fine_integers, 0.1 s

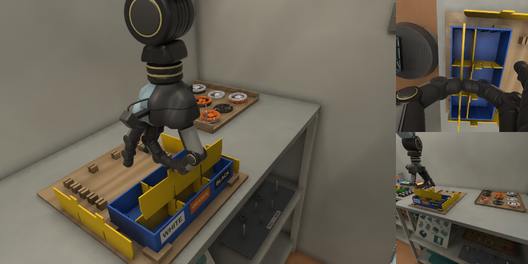R 538 193 1011, -1 5 -100, 99 11 0, 0, tips 0 -11 158, 30 96 175, 0 8 161, -30 103 173. Base. Camera 180 476 1339, 62 -62 -49, -73 -68 -5
53763,19308,101147,-20664,-23126,-487,0,0,-1087,15840,3034,9634,17532,0,782,16064,-3034,10338,17320,0,0,0

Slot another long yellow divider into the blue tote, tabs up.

53778,19320,100634,-20712,-23186,-553,0,0,715,14535,3034,9508,17607,0,-1911,14044,-3034,10829,17019,3,0,0
